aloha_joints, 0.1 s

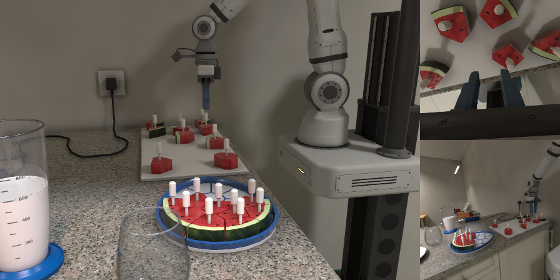R joints 14 3 130 1 48 -5, 403 -86 110, 0 1 -100, -17 -99 -1, 28. Torso joints 466. Camera 581 1024 323, -16 -95 -28, -99 17 -1
[0.253, 0.045, 2.264, 0.016, 0.836, -0.094, 0.25, 0.466]

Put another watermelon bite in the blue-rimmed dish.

[0.323, 0.067, 2.258, 0.004, 0.819, -0.140, 0.25, 0.466]
